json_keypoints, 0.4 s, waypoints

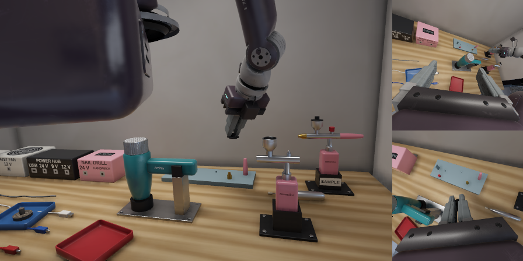R 375 -405 1055, 59 15 -79, 12 -99 -10, 10. L 327 93 1212, 49 -65 -58, -56 -75 36, 94. Base. Camera -228 -229 1177, 97 -13 -19, -14 -99 -6
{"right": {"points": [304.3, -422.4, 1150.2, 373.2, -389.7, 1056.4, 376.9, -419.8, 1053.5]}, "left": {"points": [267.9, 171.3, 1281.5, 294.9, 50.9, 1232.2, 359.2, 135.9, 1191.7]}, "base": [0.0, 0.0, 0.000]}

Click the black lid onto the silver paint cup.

{"right": {"points": [210.0, -438.6, 1191.7, 285.0, -428.1, 1098.1, 283.7, -448.0, 1096.9]}, "left": {"points": [267.3, 171.4, 1281.6, 294.4, 51.1, 1232.4, 358.7, 136.1, 1191.9]}}
